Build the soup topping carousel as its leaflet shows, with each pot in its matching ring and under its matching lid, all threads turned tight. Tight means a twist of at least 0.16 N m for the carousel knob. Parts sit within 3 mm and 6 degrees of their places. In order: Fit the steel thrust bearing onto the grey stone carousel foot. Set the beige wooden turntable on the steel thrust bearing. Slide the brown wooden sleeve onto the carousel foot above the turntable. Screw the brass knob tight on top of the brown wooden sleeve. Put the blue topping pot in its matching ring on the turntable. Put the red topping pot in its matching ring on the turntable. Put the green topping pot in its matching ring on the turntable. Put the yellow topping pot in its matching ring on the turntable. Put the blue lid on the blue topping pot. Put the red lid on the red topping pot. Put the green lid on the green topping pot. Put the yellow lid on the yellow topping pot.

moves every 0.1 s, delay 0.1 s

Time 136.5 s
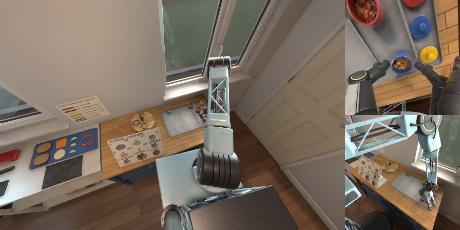C556 R589777431500600500600500492064t500455676i530625657m500543678r470624657e561600397

hold
hold
Rt500504500m500497500
R500500500t500505500m500495500
Rt500505500
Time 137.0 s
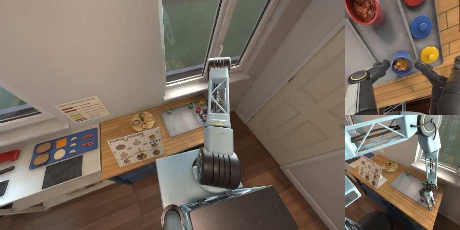C556 R589777431500600501600500492062t500457676i530625657m500542678r470624657e561600397

Rt500505500m500495500
Rt500500499m500495500
Rm500495500
Rt500502500m500498500
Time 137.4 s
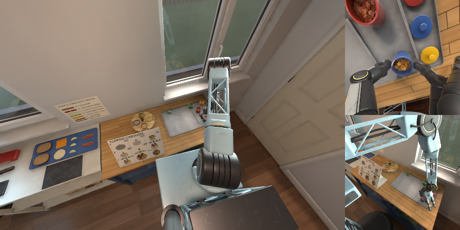C556 R589777431500600501600500492054t500459676i530625657m500536678r470624657e561600397

Rt500507499i500497503m500493498r500497503
Rt500511498i500493506m500488497r500493506
Rt500511498i500493506m500486497
R499495500t500511498i500492506m500485497r500492506
R498487500i500492506r500492506
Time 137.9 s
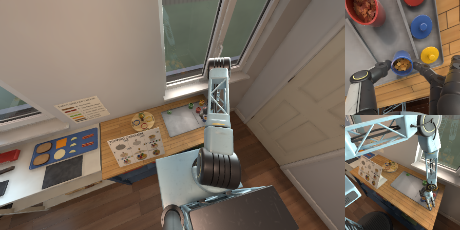C556 R589777431500600501600500492051t500461676i530619662m500535678r470619662e561600397

R488481499500498500500i500492506r500492506
R472480498500495500500i500492505m500485496r500492505
R457483497500493500500i500492505r500492505
R451485497500492499500i500492505r500492505
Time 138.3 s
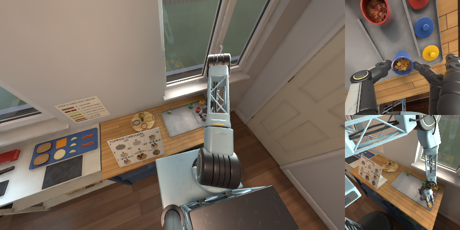C556 R584771431500600501600500495050t500462676i530610668m500535678r470610668e558594397

R449486495499492500500i500492505r500492505
R448486496499491500500
R448486496499490500500
R447485496500490500500
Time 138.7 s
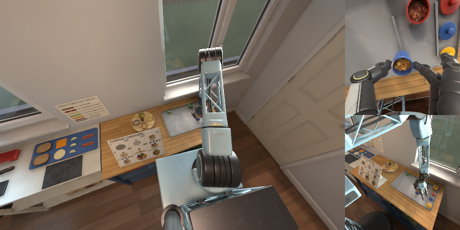C556 R561765429501600501600499508050t500462676i530600674m500535678r470600674e540585395

R447486495500490500500
R448486496500489500500
R449486496499488500500
R448485496499488500500
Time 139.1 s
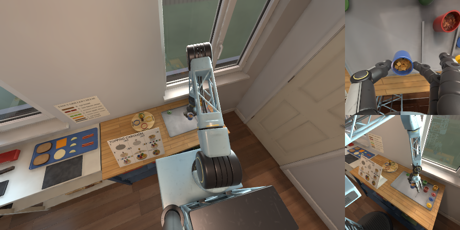C556 R540759427501600501597499523050t500462676i530600675m500535678r470600675e524579392

R448485496500489500500
R448486495500489501500
R448486496500488501500
R448486496499487500500
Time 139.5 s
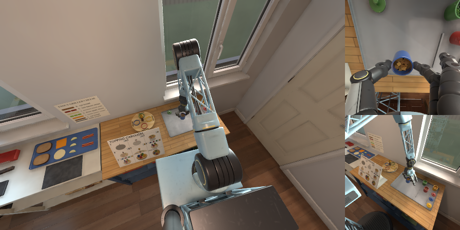C556 R522754425500600501593499537050t500462676i530600675m500535678r470599675e513575388

R448486496499487500500
R447486496500488500500
R448486496500488500500
R449486496500487500500
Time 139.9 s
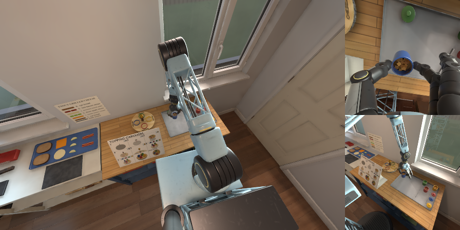C556 R501748423500600500585500553050t500462676i530600675m500535678r470599675e498571381

R448485496500487500500
R448485496500488500500e465495477
R448485496500488500500e466496477
R448486496500487500500e469497478
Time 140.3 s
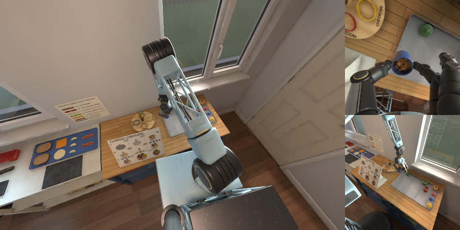C556 R477742421500600501573499568050t500462676i530600675m500535678r470599675e480568369

R449486496500487500500
R449486496500488500500
R448486495500489500500
R448486496500489500500
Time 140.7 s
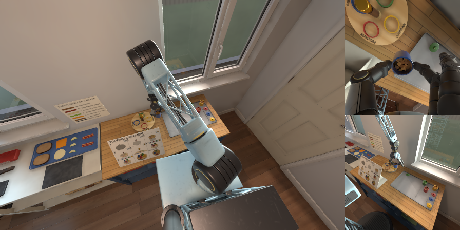C556 R459737420500600501561499579050t500462676i530600675m500535678r470599675e472567363

R448486496500489500500
R449486496500488500500
R448485496500489501500
R448485496500489501500
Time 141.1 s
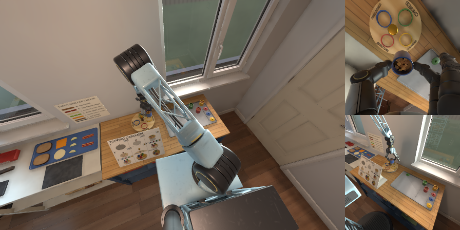C556 R438732418501600501548499588050t500462676i530600675m500535678r470599675e462568355

R448487496500490500500
R448490496500490500500
R450501496500491500500
R456516497500491500500
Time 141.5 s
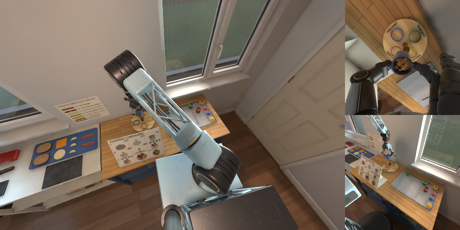C556 R417727416500600500535499594050t500462676i530600675m500535678r470599675e455571349

R467534497500492500500
R481545499500494501500
R492551499500496501500
R499552500
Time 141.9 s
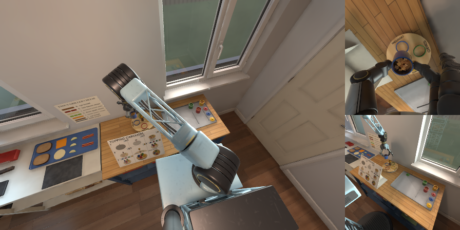C556 R402740415501600500524500597050t500462676i530600675m500535678r470599675e448589350

R501547500501499501500
R502538500
R501524500
hold
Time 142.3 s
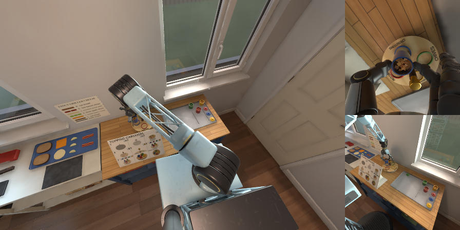C556 R402757414501600500522500598050t500462676i530600675m500535678r470599675e446600353

hold
hold
R501500500
hold
